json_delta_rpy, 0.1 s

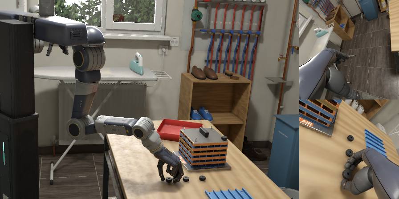R 228 -536 15, 0 0 -100, 63 -78 0, 30, tips 15 24 124, 24 68 125, 6 70 125, -10 43 56, -22 42 51. L 336 358 363, 0 0 -100, -100 0 0, 96, tips 15 12 123, 21 -106 124, 4 -106 125, -13 -107 122, -28 -104 102. Base. Camera -905 -1399 746, 72 63 -28, 67 -74 6

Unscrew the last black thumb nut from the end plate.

{"right": {"position": {"x": 5.4, "y": -1.1, "z": 14.6}, "rotation": {"roll": 0.0, "pitch": 0.0, "yaw": -1.0}, "grip": 0.33, "ring": {"ring_x": 0.0, "ring_y": -0.1, "ring_z": 1.2}, "little": {"little_x": 0.0, "little_y": -0.1, "little_z": 1.1}}}
